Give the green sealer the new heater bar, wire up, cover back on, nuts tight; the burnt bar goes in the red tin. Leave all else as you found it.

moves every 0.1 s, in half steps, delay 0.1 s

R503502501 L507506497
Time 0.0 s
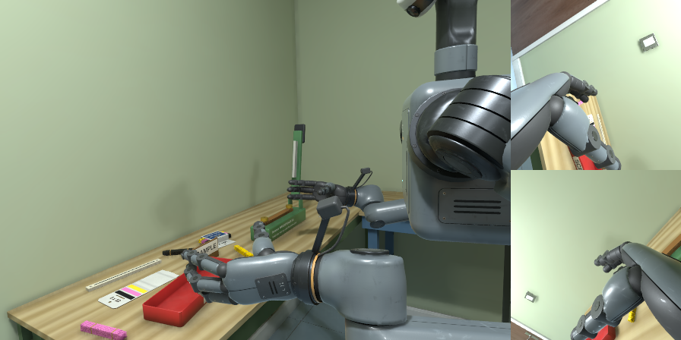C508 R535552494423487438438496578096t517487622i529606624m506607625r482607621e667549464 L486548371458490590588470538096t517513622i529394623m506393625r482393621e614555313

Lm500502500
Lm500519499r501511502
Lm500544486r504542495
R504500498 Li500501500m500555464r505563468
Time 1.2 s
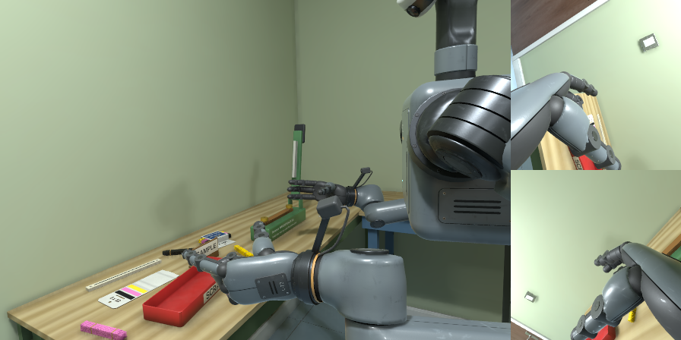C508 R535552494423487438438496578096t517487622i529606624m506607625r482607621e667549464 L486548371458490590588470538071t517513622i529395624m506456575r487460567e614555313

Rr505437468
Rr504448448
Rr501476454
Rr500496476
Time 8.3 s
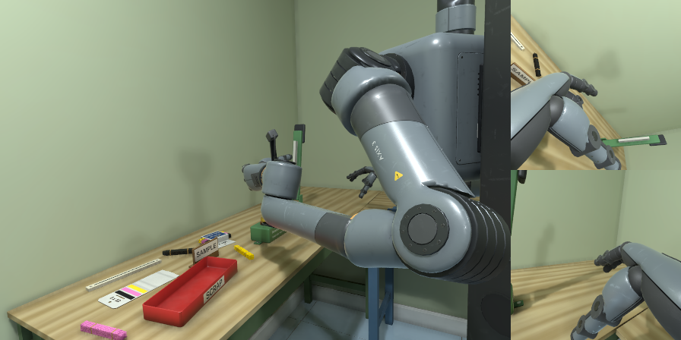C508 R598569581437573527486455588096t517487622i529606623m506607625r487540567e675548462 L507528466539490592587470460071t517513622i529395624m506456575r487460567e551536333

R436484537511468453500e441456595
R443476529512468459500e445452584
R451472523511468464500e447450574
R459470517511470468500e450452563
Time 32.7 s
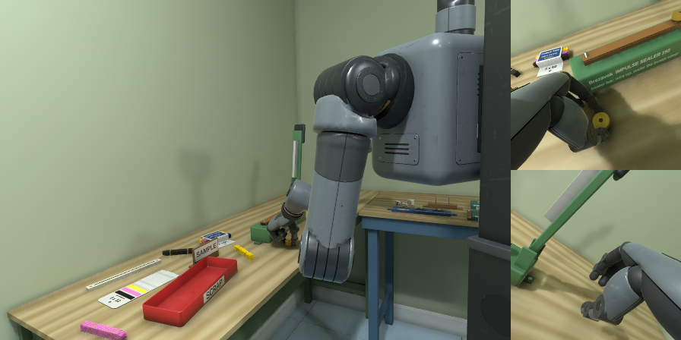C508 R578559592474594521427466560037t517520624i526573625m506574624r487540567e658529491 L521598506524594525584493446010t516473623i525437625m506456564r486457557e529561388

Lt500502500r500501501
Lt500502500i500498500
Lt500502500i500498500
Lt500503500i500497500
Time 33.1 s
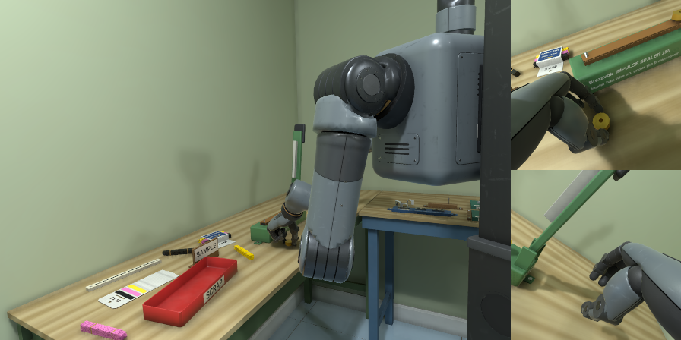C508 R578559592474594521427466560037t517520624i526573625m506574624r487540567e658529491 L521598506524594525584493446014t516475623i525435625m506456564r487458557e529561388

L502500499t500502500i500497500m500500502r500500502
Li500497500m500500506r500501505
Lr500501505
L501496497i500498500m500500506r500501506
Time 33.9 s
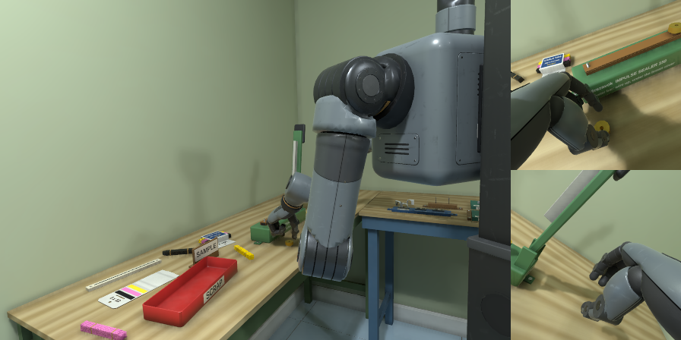C508 R578559592474594521427466560037t517520624i526573625m506574624r487540567e658529491 L521592508524594525584493446018t516477623i526430625m506456573r487460566e529561390

L510414540e462484582
L511422550e470480592
L512446567e484474601
L516470585e477464606
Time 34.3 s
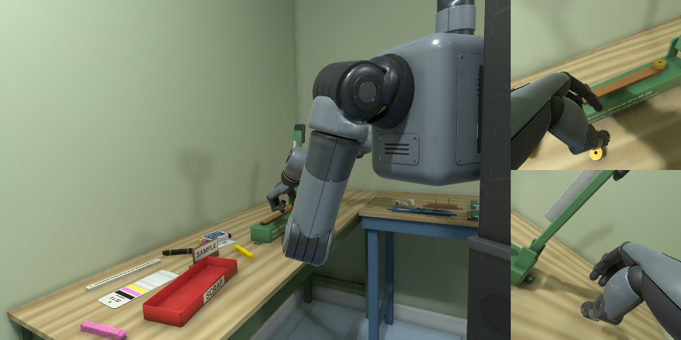C508 R578559592474594521427466560037t517520624i526573625m506574624r487540567e658530491 L523573518524594525584493446018t517477623i526430625m506456575r487460566e523559403

L518490593e481458604
L517498596500500500500e485450603
L519504595e492444599
L519504595e494436598
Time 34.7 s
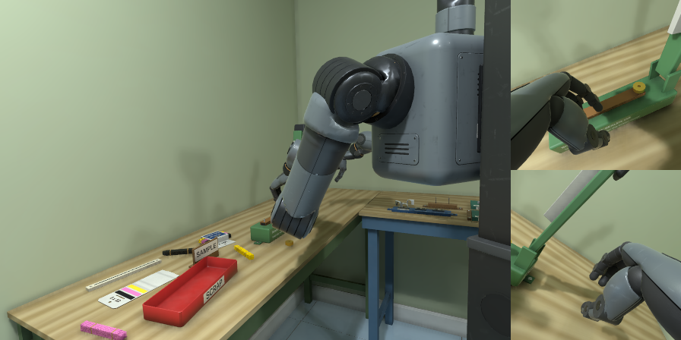C508 R578559592474594521427466560037t517520624i526573625m506574624r487540567e658530491 L526571539523594524584493446018t517477623i526430625m506456575r487460566e520551423

L521504594501500497500e501430595
L519504591e504422593
L516504575500502500500e509426580
L508504554e517436563
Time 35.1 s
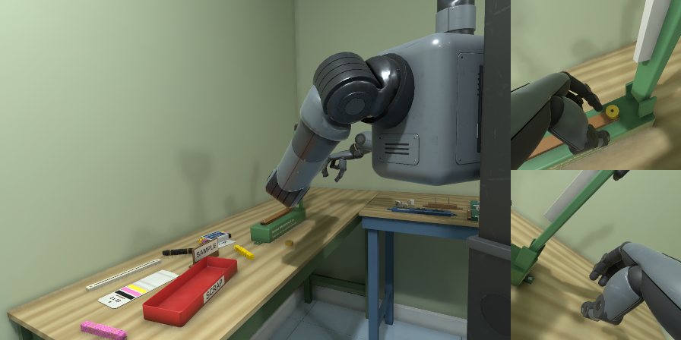C508 R578559592474594521427466560037t517520624i526573625m506574624r487540567e658530491 L529572559524594524584492446018t517477623i526430625m506456575r487460566e519538442

L504502527e515460537
hold
L500502496
hold
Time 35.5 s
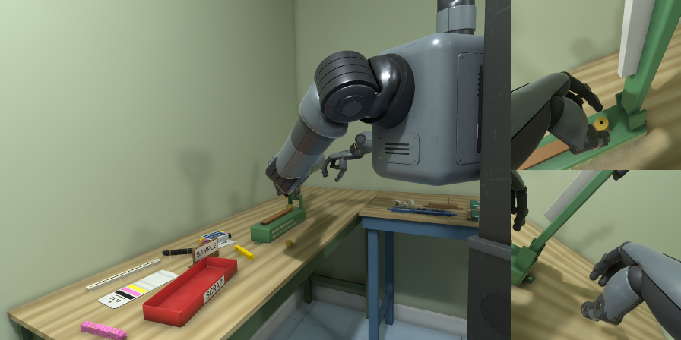C508 R578559592474594521427466560037t517520624i526573625m506574624r487540567e658530491 L529572565523594524584493446018t517477623i526430625m506456575r487460566e519530449

L500506496
L491522500502500499500
L481540502
L485544501502500499500
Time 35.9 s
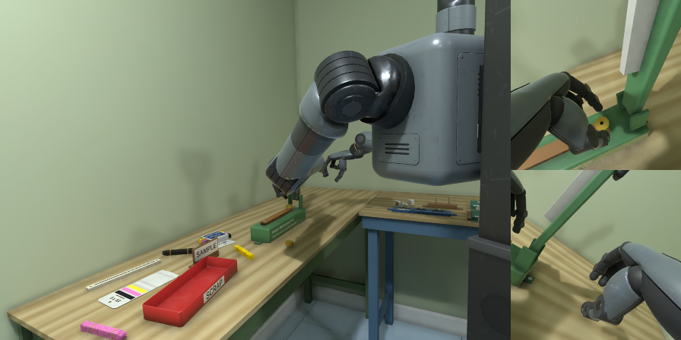C508 R578559592474594521427466560037t517520624i526573625m506574624r487540567e658530491 L528575566524594524584493446018t517477623i526430625m506456575r487460566e519531448

L493534499
L500524496
L502516495
L502510495
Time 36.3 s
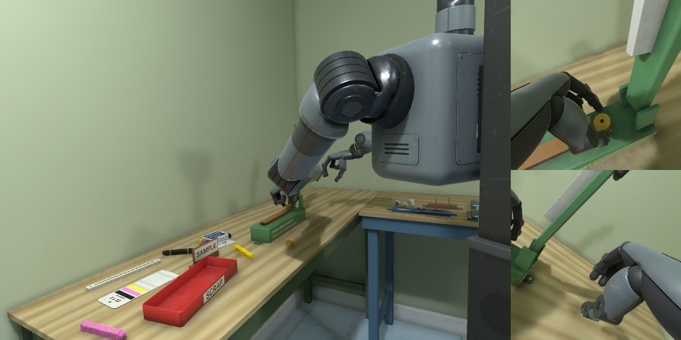C508 R578559592474594521427466560037t517520624i526573625m506574624r487540567e658530491 L526582566524594525584493446018t517477623i526430625m506456575r487460566e521532448

hold
hold
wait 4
L500498496
hold
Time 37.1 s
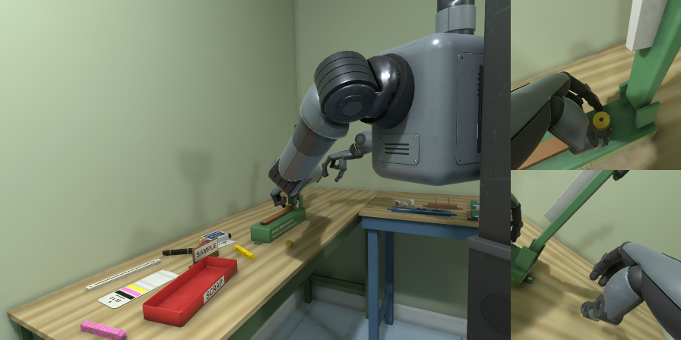C508 R578559592474594521427466560037t517520624i526573625m506574624r487540567e658530491 L526582566524594525584493446018t517477623i526430625m506456575r487460566e521532448

hold
hold
L478498491
L460496490
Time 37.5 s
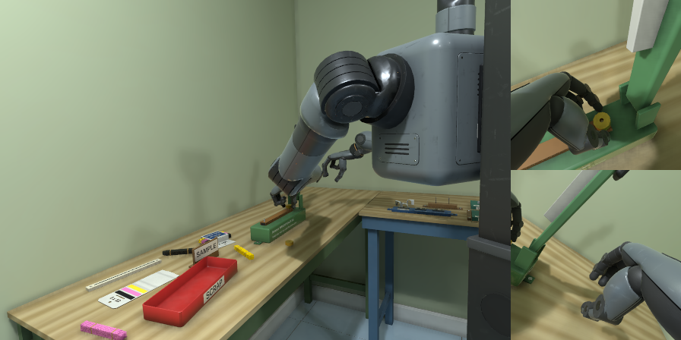C508 R578559592474594521427466560037t517520624i526573625m506574624r487540567e658530491 L526582566524594525584493446018t517477623i526430625m506456575r487460566e521532448

L481498502
L518502520
L541504529
L551504529t506498501
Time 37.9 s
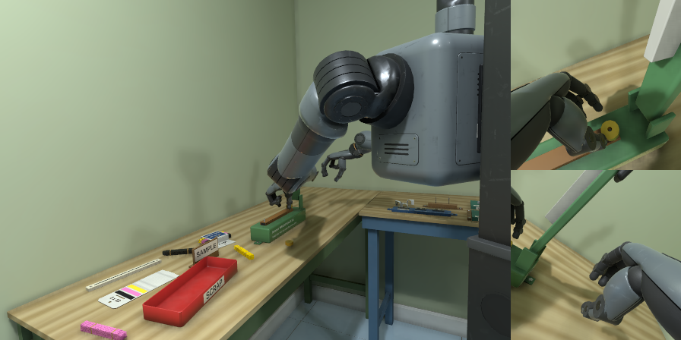C508 R577558592474594521427466559037t517520624i526573625m506574624r487540567e658530491 L522582568524594525584493446022t510481623i526430625m506456575r487460566e521530449

R506506504 L559500503t510493501
R505504502 L553494466t506493500
L516494446t501498500e477524475
R495494489 L478494449t498500500
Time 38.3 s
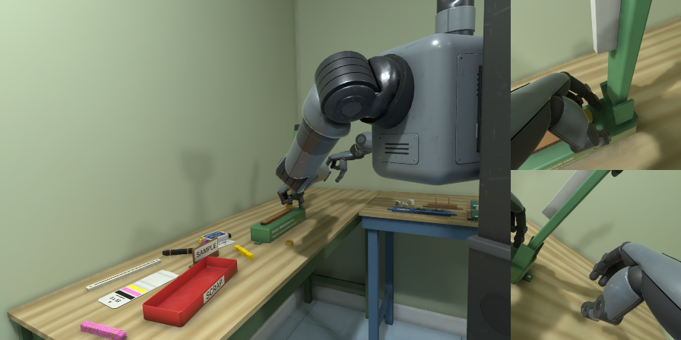C508 R579560593474594521427466560037t517520624i526573625m506574624r487540567e658529491 L533582569524594525584493446018t519477624i526430625m506456575r487460566e526531450

R494498492 L459502455t498501500
L448512461
R496500495 L441514488i499508499
L445516524i500506500
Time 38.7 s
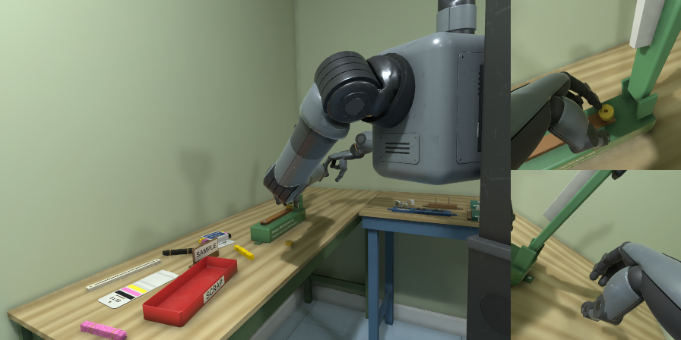C508 R578559592474594521427466560037t517520624i526573625m506574624r487540567e658529491 L526581560524594525584494445019t517477624i526428625m506456575r487460566e517535443

R501500497 L485502543i500502500
R508502498 L524504537i500499500
R510500498 L546502531
R507500497 L555504527
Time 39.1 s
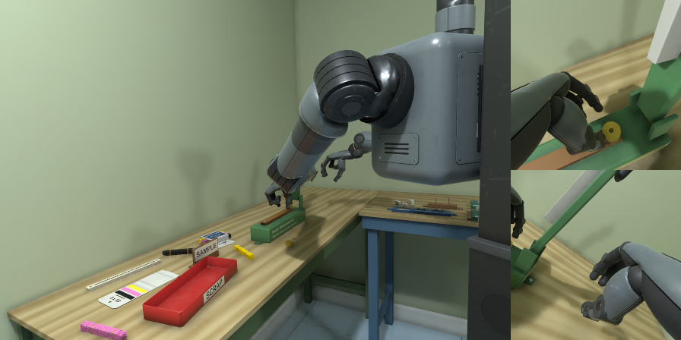C508 R577558592474594521427466559037t517520624i526573625m506574624r487540567e657529491 L521581568524594524584493447018t509478623i526430625m506456575r487460566e521530449

R507506501 L568502503t511499501
L560496473501500502500t512494500
L522496452t503498500
R496494491 L479494450t499500500e466516476
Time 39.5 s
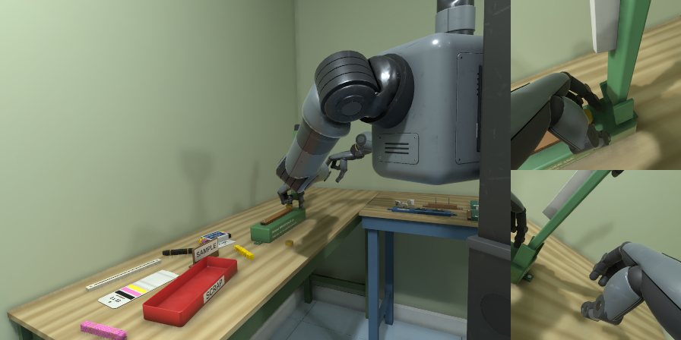C508 R579560593474594521427466560037t517520624i526573625m506574624r487540567e658529491 L533582569524594524584493445019t518478624i526430625m506456575r487460566e526531451

R493494490 L455498453500498500500
R491500495 L443506459498496501500i500502500
R493502494500498500500 L431520486i499508499
R493500494 L440520527i500506500
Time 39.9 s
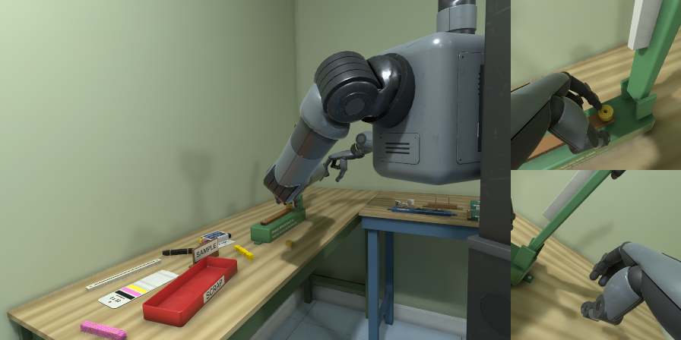C508 R578559592473594521427466560037t517520624i526573625m506574624r487540567e658529491 L526580560523594526584494445020t517478624i526428625m506456575r487460566e517535443

L493504559i500501500
R509502500 L553504561497500499500
R513500498501502502500 L579498527e562452552
R513504500 L590496488504502498500t510499502e518494509
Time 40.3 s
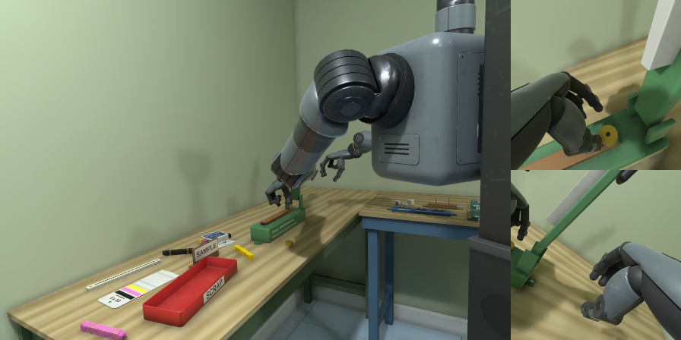C508 R576558591473594521426466558037t517520624i526573625m506574624r487540567e657529492 L522581569523594523584492447019t503479621i526430625m506456575r487460566e523528451

R512508503 L542496458t513496501e478522477
L475502430t504498500e444536451
R494496492 L429500449t501500500
R486494489 L404506490
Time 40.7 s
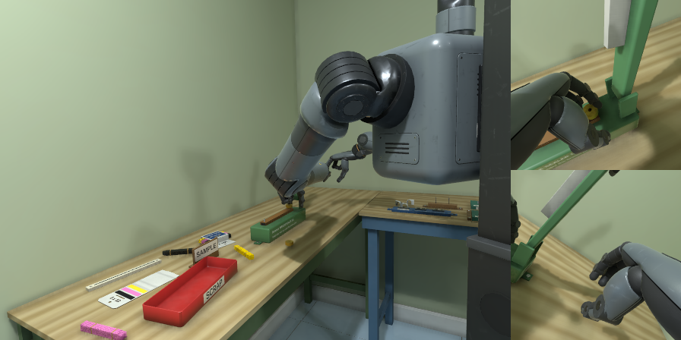C508 R581560593473594521428466560037t517520624i526573625m506574624r487540567e659530490 L532581564525593525582493443023t518477624i527419626m506456575r487460566e518532447

R481494487502498499500 L451502528500496500500i499511499
L522504556500498500500i500502500
R510506502 L572502543e583448562
R517504503498502501500 L591496501e536480525
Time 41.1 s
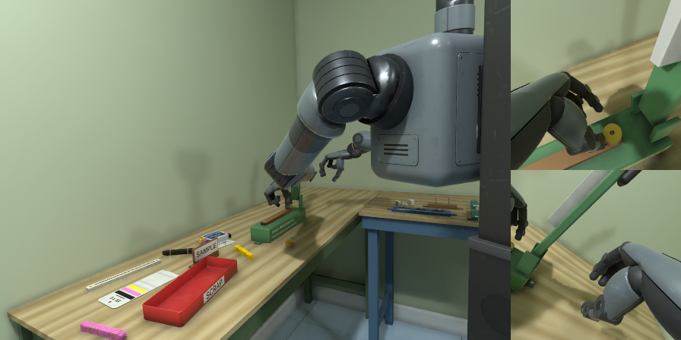C508 R575558591473594522426466558037t517520624i526573625m506574624r487540567e657530491 L521581569523594524584493447020t506479622i526431625m506456575r487460566e520528450

R517506503 L566498466t512496501i500499500e492512488
R513504498 L489504434t505497500
R498496492 L437500442t501499500
R489494490 L410504483
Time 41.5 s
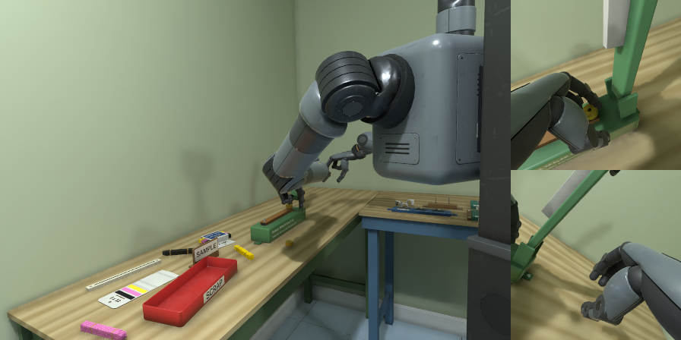C508 R581560593473594521428466560037t517520624i526573625m506574624r487540567e659530491 L532581565525594525583493444023t517478624i527420626m506456575r487460566e517530448

R483494488502498499500 L442502523i499511498
L508502554i500503499
R505504502 L566506551498500501500e592448567
R515506504 L589496511e547472533
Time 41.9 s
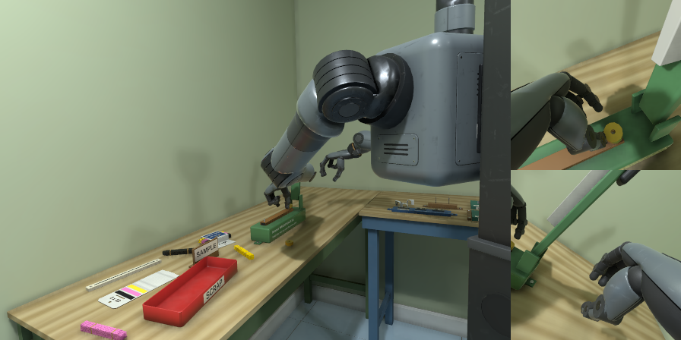C508 R576558591474594522426466558037t517520624i526573625m506574624r487540567e657529491 L520581568524594524584493447018t508478622i526430624m506456575r487460566e518527450

R514504502498502501500 L577494472t514498502i500499501e500504496
R513504500 L503502437501500502500
R501498493 L445502435502500499500t501499500
R490496489 L413504475
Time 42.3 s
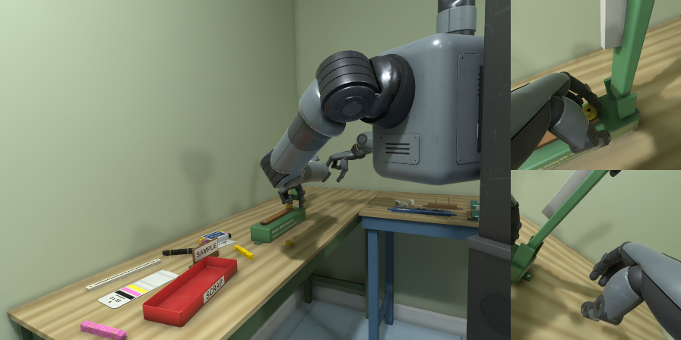C508 R580559593473594521427466560037t517520624i526573625m506574624r487540567e659530491 L533581565524594525583493445020t518478624i526427626m506456575r487460566e516528449

R483494488502498499500 L424508512498494501500i499512498
R485496492 L495500549500498500500t499500500
R503504501 L556506553i500501500e599452573
R517506503 L586498519e564474541
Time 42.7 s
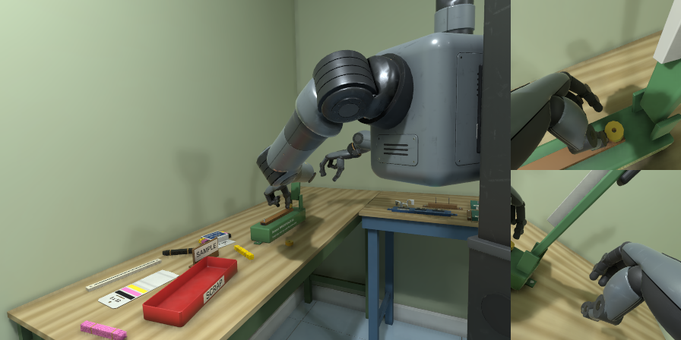C508 R575558591474594522426466558037t517520624i526573625m506574624r487540567e657529491 L519581567524594525584493447018t515478624i526430625m506456575r487460566e515526450

R517504503499502503500 L585494479
R514504502 L517502443t508497500
R502500495 L452500432t502499500
R490496489 L418502468
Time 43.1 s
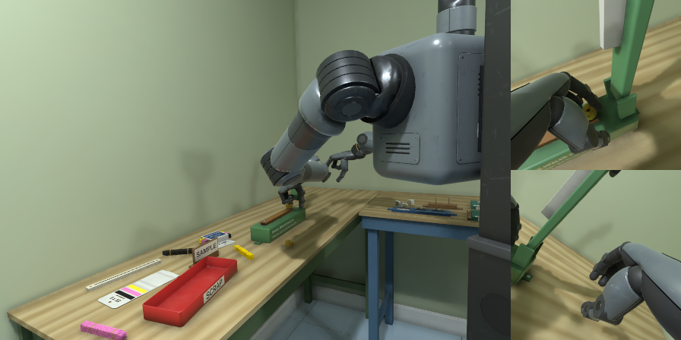C508 R580559593473594521428466560037t517520624i526573625m506574624r487540567e659530491 L533581566524594525584493446019t517478624i526429625m506456575r487460566e516527450

R485494487501498497500 L409508504t499500500i499510498
R483494488 L477498540i499507499
R498502496 L540504556i500501500
R514506502 L579502531
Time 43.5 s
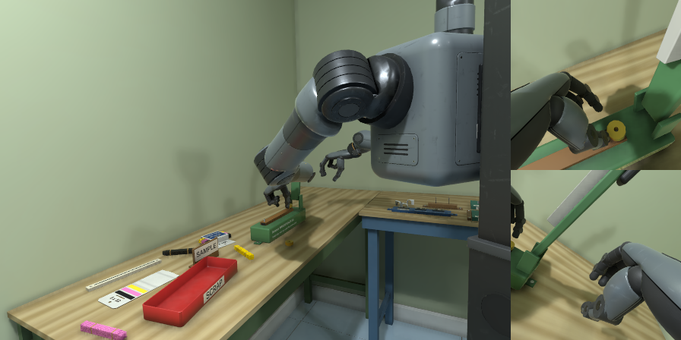C508 R575558591474594521426466558037t517520624i526573625m506574624r487540567e657529491 L519581567524594525584492447019t513479623i526431625m506456575r487460566e513525449

R520506504501502502500 L594496488t510498501e532500511
R517504503 L542496453501500502500t511494501e475516481
L467500427t503498500
R491496491500500500500 L435500447t500499500
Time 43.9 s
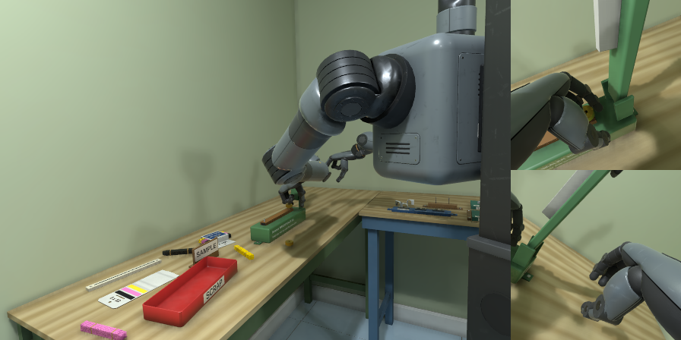C508 R580559593473594522427466560037t517520624i526573625m506574624r487540567e659530491 L533580566524594525583494445020t518478624i526427626m506456575r487460566e517526451

R486496489 L427508482498494501500
R483494488500498500500 L468504507i499513498
L507502523i500504499
R509504500500500500500 L528506522498500501500i500501500
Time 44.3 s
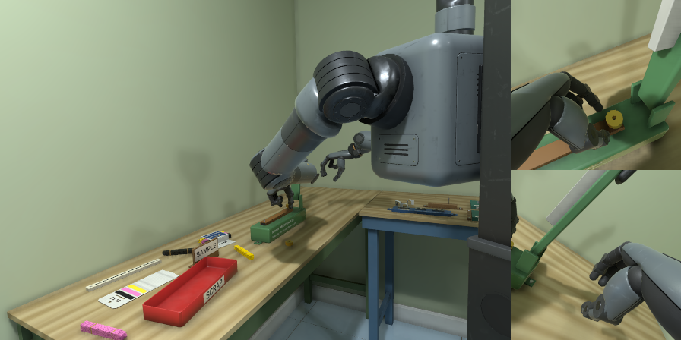C508 R576558591473594521427466559037t517520624i526573625m506574624r487540567e657530491 L522581563524594526584493446018t517477624i526431625m506456575r487460566e510527447

R516504501 L523504511i500498501
R512500497500502500500 L511500499
L501498493i500499500
R497498493 L498498492
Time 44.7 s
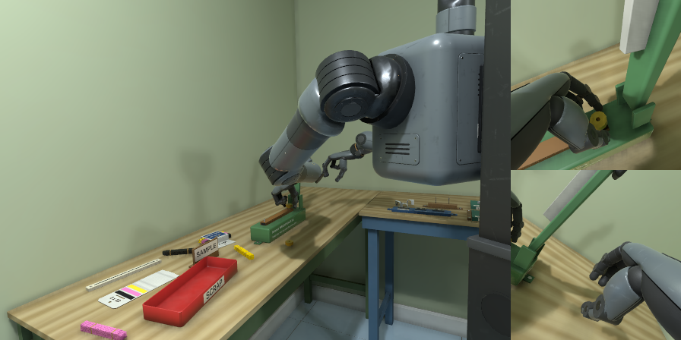C508 R578559592474594521427466560037t517520624i526573625m506574624r487540567e658530491 L527582567524594525584493446018t517477624i526429625m506456575r487460566e515526450

L497500493
L476500491
L449498486
R500500496 L472500507
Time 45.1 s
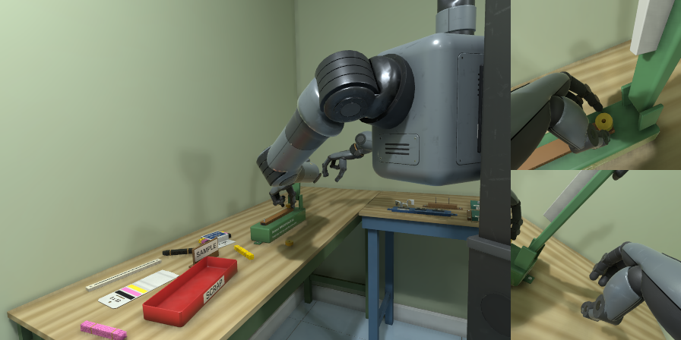C508 R578559592474594521427466560037t517520624i526573625m506574624r487540567e658530491 L524581566524594525584493446018t517477624i526429625m506456575r487460566e514526449

L530506539e581458559
L572500530500502500500e578464552
L584496491t510497501e529496515
R509508505 L541498456t511494500
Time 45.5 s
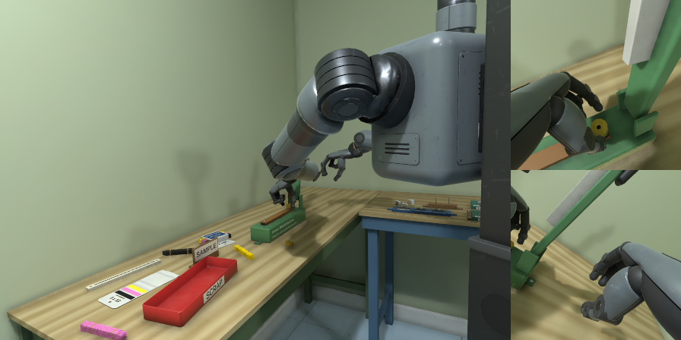C508 R577558591474594522427466559037t517520624i526573625m506574624r487540567e657529491 L525581569524594525584493446023t509482623i526429625m506456575r487460566e518522453

R505500497 L471500430t502498500
R495494489 L428498450
R490494487 L413504490t498501500i499511499
R489496490500498500500 L467498538502498499500
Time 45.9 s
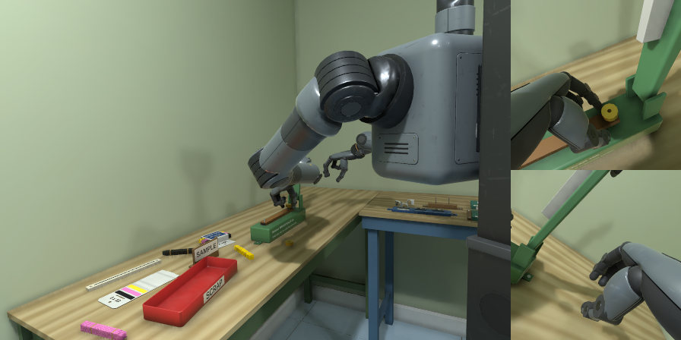C508 R579559592474594521427466560037t517520624i526573625m506574624r487540567e658530491 L522581561524594524583493445019t518477624i526427625m506456575r487460566e508527446

R503504501 L530506563498498501500i500501500
R511506504 L572506545498500501500
R512502501 L588494498
R508502498501502502500 L563494459t512497502e490514489
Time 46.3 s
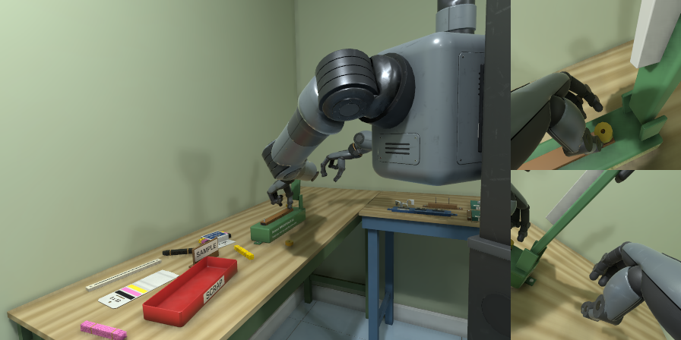C508 R577559592473594521426466559037t517520624i526573625m506574624r487540567e657529491 L525581569524594524584492446022t508482623i526430625m506456575r487460566e518523453

R508502498 L488500433t506497500
R499500494 L445500440t502499500
R493496490 L438506472i499510499
R488494488502498499500 L470500507t499500500i499509498
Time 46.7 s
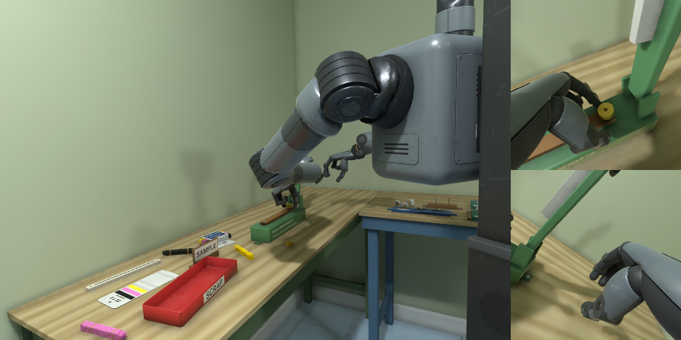C508 R579559593473594521428466560037t517520624i526573625m506574624r487540567e659530491 L525581561524594524584493446020t518478624i526426626m506456575r487460566e509527446

L505502529i500502499
R507506501 L525508526t499500500
R511504499 L522504514
hold
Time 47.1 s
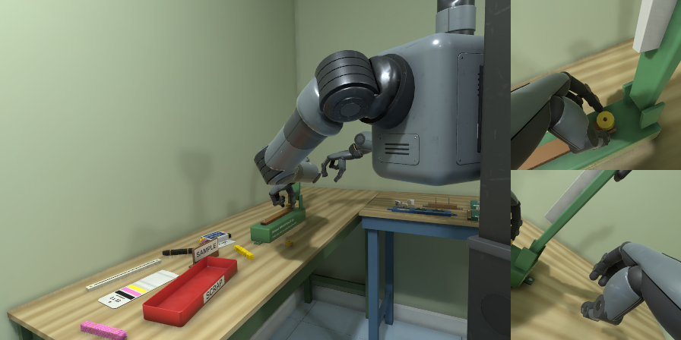C508 R578559592473594521427466559037t517520624i526573625m506574624r487540567e657530491 L525582566524594524584492446018t517478624i526430624m506456575r487460566e512525449

hold
hold
R501502497
hold
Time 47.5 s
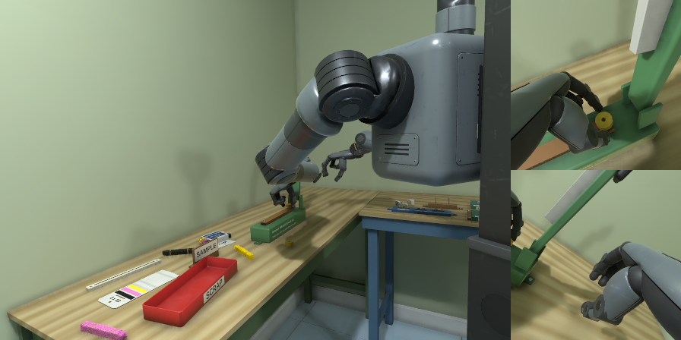C508 R578559592473594522427466559037t517520624i526573625m506574624r487540567e658530491 L525581566524594524584493446018t517478624i526430624m506456575r487460566e513525450

L504504498
hold
hold
hold
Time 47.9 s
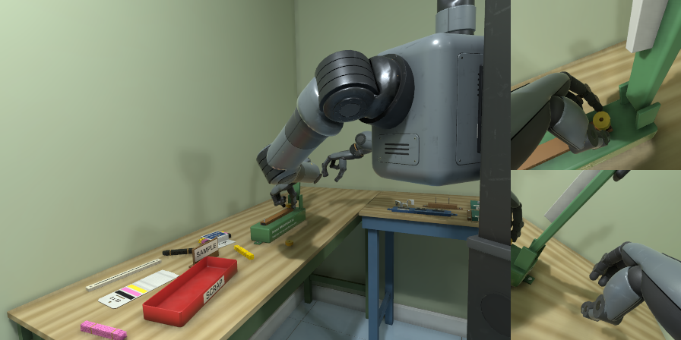C508 R578559592473594522427466559037t517520624i526573625m506574624r487540567e658530491 L525582566524594524584493446018t517478624i526430624m506456575r487460566e514525450

hold
L476496491
L458492491
L493498517
L547504542e593460560
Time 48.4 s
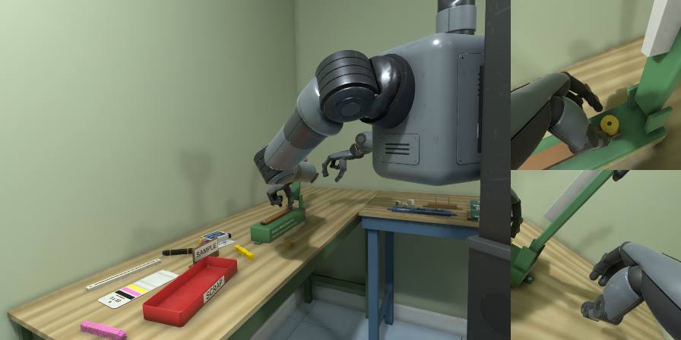C508 R578559592473594522427465559037t517520624i526573625m506574624r487540567e658530491 L521581566524594524584493446020t516479624i526430624m506456575r487460566e511525449

L578498520t504497500e568474541
L568494479t510492500e510502502
R507506501 L514500440t503496500
R497496493 L451498426502500499500t501499500
